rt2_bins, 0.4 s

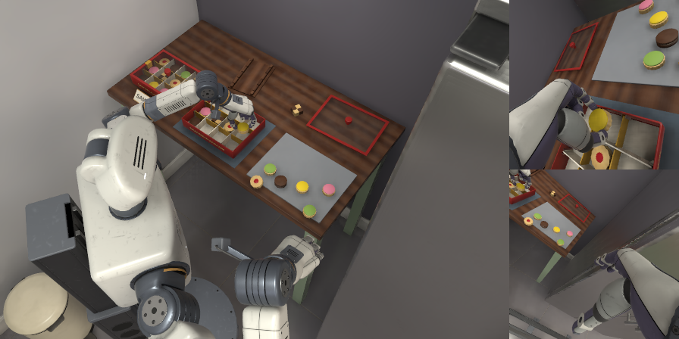R 319 -230 400, 0 0 -100, 82 57 0, 96, tips 15 -12 123, 21 106 124, 4 106 125, -13 107 122, -28 104 102. L 427 409 78, 0 0 -100, -97 22 0, 23, tips 15 -20 124, 15 -73 125, 7 -44 67, -10 -41 60, -22 -40 54. Base. Camera 166 -507 1238, 17 52 -83, 94 -33 -1

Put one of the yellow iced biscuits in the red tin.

0 128 128 128 128 128 128 0 128 128 128 128 128 128 128 128 128 128 128 128 128 128 128 127 130 127 128 128 128 233 128 128 128 128 128 128 128 127 127 128 128 128 128 128 128 128 128 128
